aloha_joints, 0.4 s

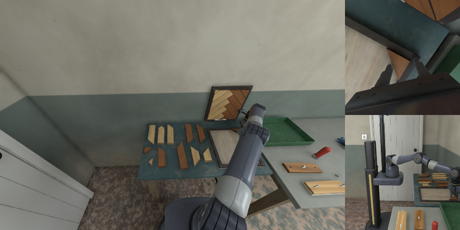R joints 39 84 12 8 84 -85, 615 -415 38, 9 10 -99, 70 -71 -1, 59. Torso joints 500. Base. Camera 26 148 733, 75 -3 -66, -4 -100 0
[0.686, 1.460, 0.215, 0.139, 1.460, -1.482, 0.54, 0.500, 0.000, 0.000, 0.000]

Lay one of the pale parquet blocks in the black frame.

[0.670, 1.324, 0.396, 0.139, 1.412, -1.454, 0.33, 0.500, 0.000, 0.000, 0.000]
